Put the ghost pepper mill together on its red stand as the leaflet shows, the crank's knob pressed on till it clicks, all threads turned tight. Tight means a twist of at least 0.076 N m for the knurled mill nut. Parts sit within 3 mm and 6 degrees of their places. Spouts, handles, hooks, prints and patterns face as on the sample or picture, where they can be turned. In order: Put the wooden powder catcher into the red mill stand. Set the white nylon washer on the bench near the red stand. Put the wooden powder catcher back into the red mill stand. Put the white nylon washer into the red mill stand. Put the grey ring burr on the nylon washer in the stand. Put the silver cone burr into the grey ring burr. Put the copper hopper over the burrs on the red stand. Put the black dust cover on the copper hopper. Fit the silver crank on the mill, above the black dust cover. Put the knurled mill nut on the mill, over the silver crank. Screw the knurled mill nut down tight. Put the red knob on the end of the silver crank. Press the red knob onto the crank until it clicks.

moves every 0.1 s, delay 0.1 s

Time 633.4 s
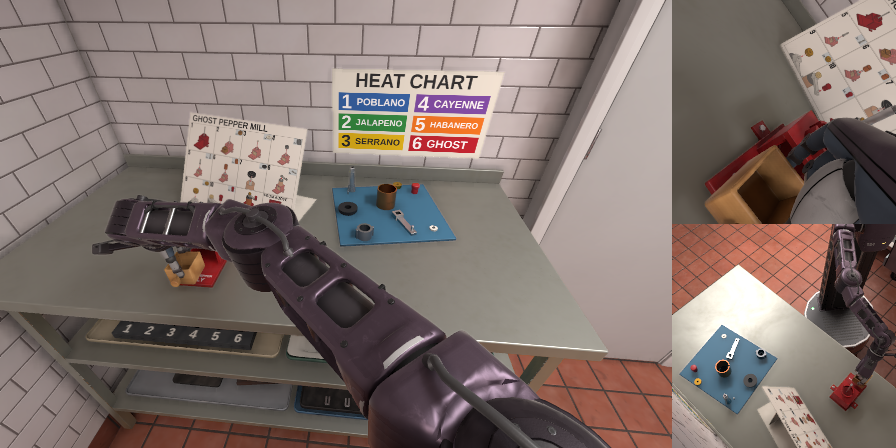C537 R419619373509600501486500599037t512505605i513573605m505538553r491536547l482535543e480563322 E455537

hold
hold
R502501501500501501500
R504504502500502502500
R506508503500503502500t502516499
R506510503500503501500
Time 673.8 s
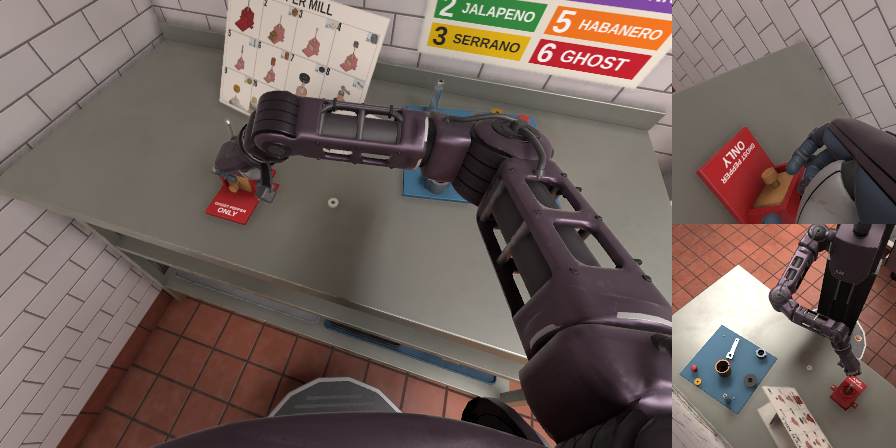C557 R464607341502598520403497524021t514516591i514561592m505537562r492534556l482532550e548567314 E498557

R549501514480498504500t500501500i500499500m500500501r499500500l500500501
R545507516480500504500r499500500l500500501
R542511516481502504500t500499500i500500501m500500501r500500501
R538515515481503504500t500503499i500497499m500500499r501500499l500500499
R535518513482504503500t500502500i500501500m500500499r501500500l501500500
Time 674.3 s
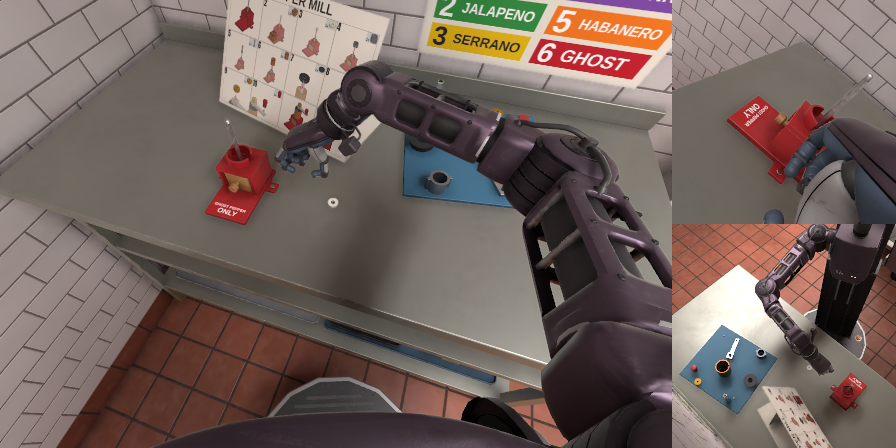C557 R488610348493599486403497525018t514517591i514559591m505537563r491534556l482533550e565570310 E498557

R529518510484504503500
R523516508487504502500
R516512505491503501500i500501500
R510507503495502500500
R504503501
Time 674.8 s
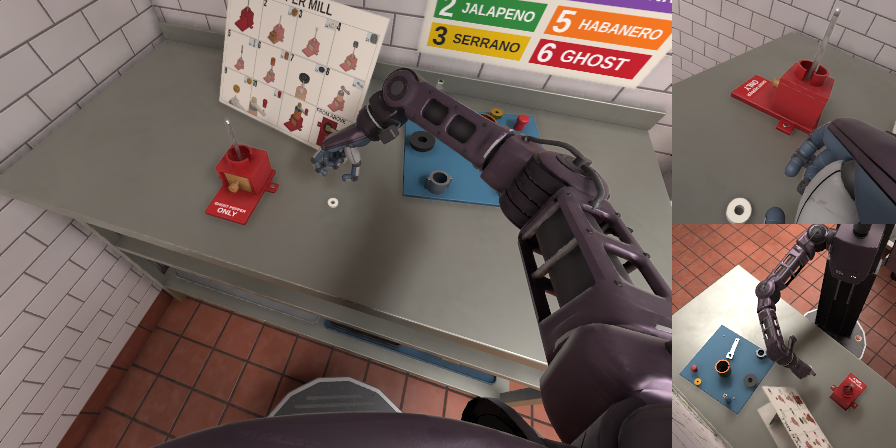C557 R501618352487592464405499531017t514519591i514560591m505537562r492534555l483532550e565575308 E498557

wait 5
R499499499
hold
R499499499
hold
hold
R498503496t501502500i500498500
R497507492t500505499i500496499m500500499r500500498l500500499e504501499
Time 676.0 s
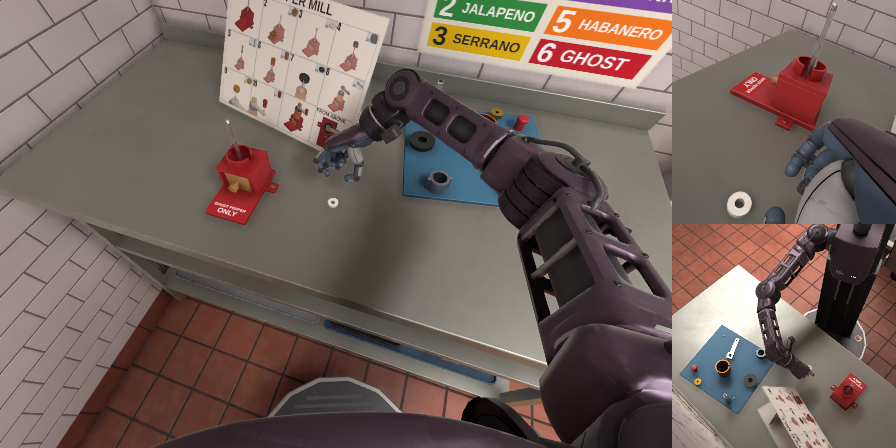C557 R502618352488592463405500531017t514519591i514560591m505537562r492534555l483532550e565575308 E498557

R495513487t500502500i500499500m500500501r499500500l499500500
R494517484499501500500t500499500m500500501
R495519486m500500501r500500501
R496518489l501500500
R497512494l501500500
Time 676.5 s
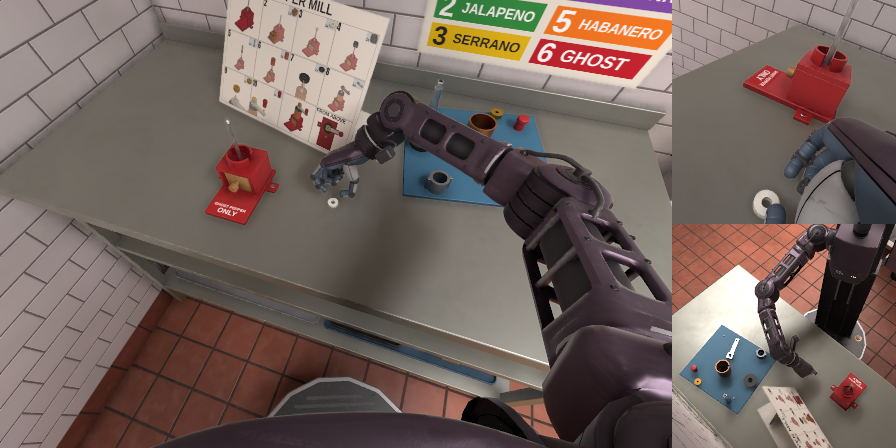C557 R500625347487592462405500532014t514521590i514559591m505536563r491534555l482532550e567578306 E498557

R498507496
hold
R499501499
hold
hold
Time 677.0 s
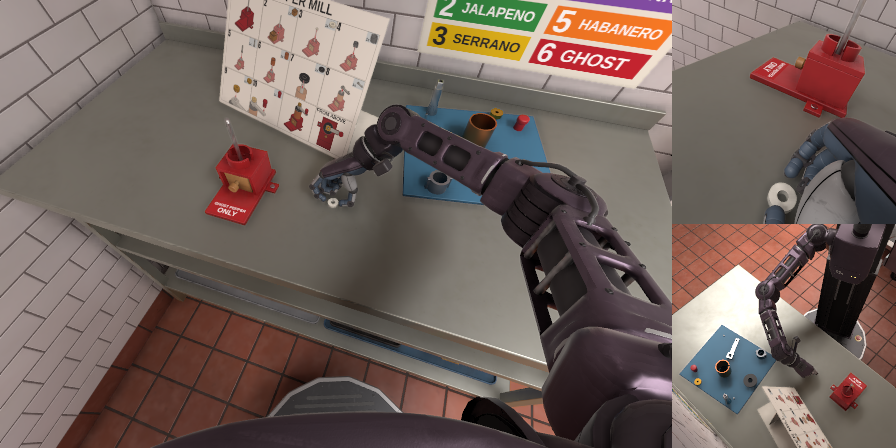C557 R499629345487592462405500532015t514520590i514559591m505536563r492534555l482532550e567581305 E498557

hold
Rt500505500i500495500
hold
hold
Ri501495500
Ri501495500
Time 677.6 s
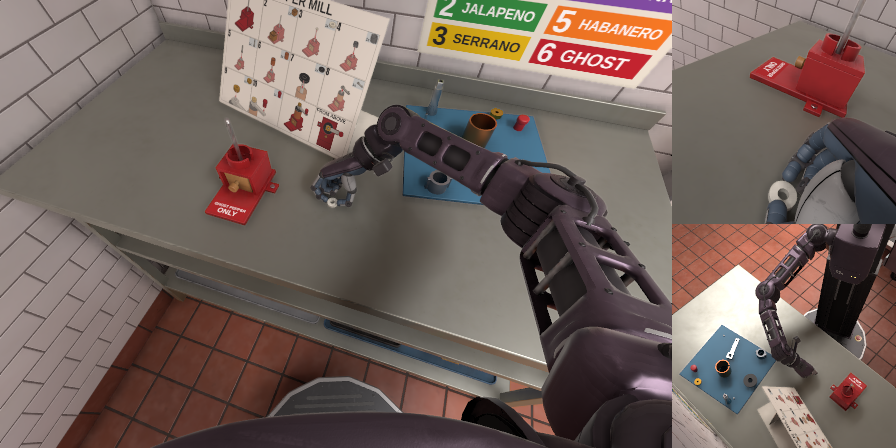C557 R499629345487592462405500532008t514524591i515554591m505536563r492534555l482532550e567581305 E498557

Rt500498500i500499500
Rt500501499i500499499m500500498r500500498l500501499
Rm500500497l500500498
R499498499t501503499i501497499r500500497
R499495499m500500497l500500498
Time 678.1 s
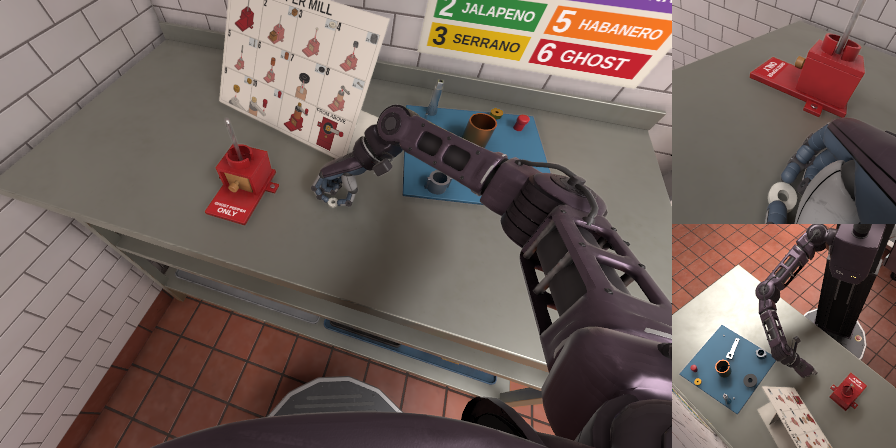C557 R499629345487592462405500532009t514524590i515553592m505537560r492534554l482533549e567581305 E498557

R499491499i500496499m500500497r500500498l500500498
R499486499r500501498
R497478501501502499500l500501498
R493470504501505498500
R487463508501508497500
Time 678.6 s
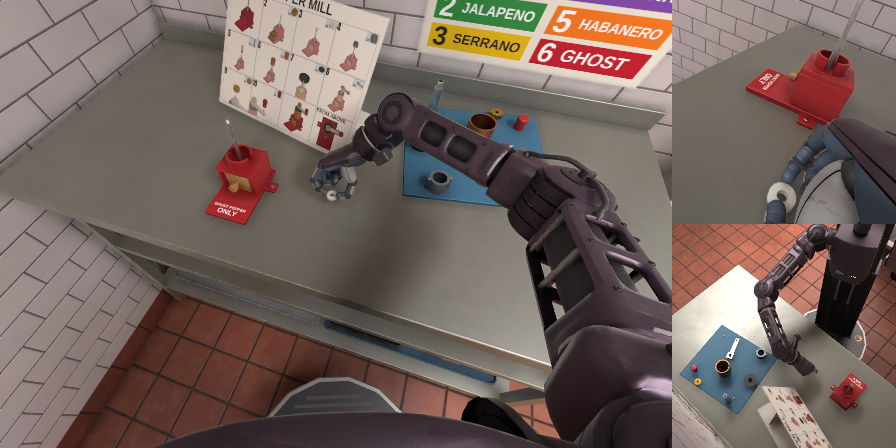C557 R498622346487592463406500534008t515524591i515553592m505536557r492535551l482533546e569578305 E498557

R480458511501512497500e494474511
R472456513501514497500e488472512
R466457513501515498500e482471513
R461459511501515499500
R458462509500515500500
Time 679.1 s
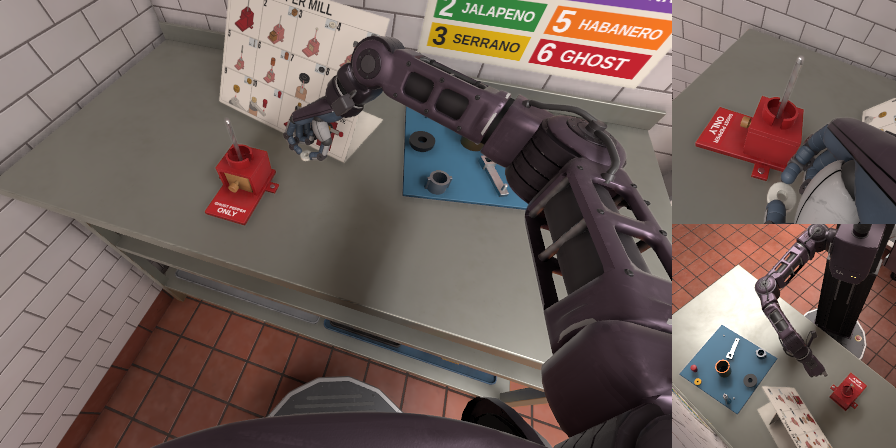C557 R485600353484593468416504554008t515524591i515553592m505536557r492535551l482534546e564565311 E498557

R454466509500514502500
R452472509500512503500
R453480509501511503500
R458489508501509503500
R467495506501507502500
